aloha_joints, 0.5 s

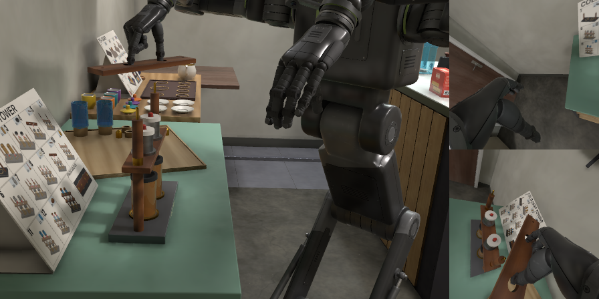R joints 98 87 -86 128 75 -71 41, 385 -345 342, -1 0 -100, 100 5 -1, 55, tips 14 0 125, 15 94 126, 6 45 63, -10 43 55, -22 42 51. L joints 114 49 -109 109 71 -66 66, 511 199 344, 0 0 -100, -100 0 0, 96, tips 15 12 123, 21 -106 124, 4 -106 125, -13 -107 122, -28 -104 102. Torso joints 379. Base. Camera 1139 632 528, -70 -65 -31, -69 72 4
[1.983, 0.849, -1.907, 1.899, 1.232, -1.148, 1.151, 1.00, 0.015, 0.012, 0.123, 0.021, -0.106, 0.124, 0.004, -0.106, 0.125, -0.013, -0.107, 0.122, -0.028, -0.104, 0.102, 1.717, 1.511, -1.499, 2.235, 1.301, -1.245, 0.719, 0.57, 0.014, 0.000, 0.125, 0.015, 0.094, 0.126, 0.006, 0.045, 0.063, -0.010, 0.043, 0.055, -0.022, 0.042, 0.051, 0.379, 0.000, 0.000, 0.000]

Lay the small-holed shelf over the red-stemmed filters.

[1.980, 0.850, -1.902, 1.899, 1.231, -1.151, 1.150, 1.00, 0.015, 0.012, 0.123, 0.021, -0.106, 0.124, 0.004, -0.106, 0.125, -0.013, -0.107, 0.122, -0.028, -0.104, 0.102, 1.796, 1.312, -1.601, 2.086, 1.481, -1.102, 0.386, 0.41, 0.017, 0.041, 0.122, 0.018, 0.052, 0.122, 0.006, 0.045, 0.063, -0.010, 0.043, 0.055, -0.022, 0.042, 0.051, 0.378, 0.000, 0.000, 0.000]
